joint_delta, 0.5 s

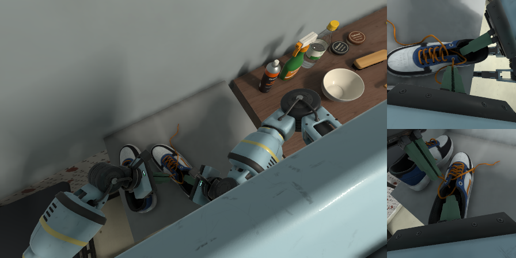R joints 91 26 -95 132 -158 81 78, 403 8 87, 59 37 -71, 53 -85 0, 0. L joints 115 34 -105 97 -59 61 -46, 448 69 106, -28 -46 -84, -96 17 23, 3. Torso joints 440. Base. Camera 307 -37 744, 33 -11 -94, -59 -80 -11

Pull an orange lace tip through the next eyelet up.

L502492496507486487514503 B500500500
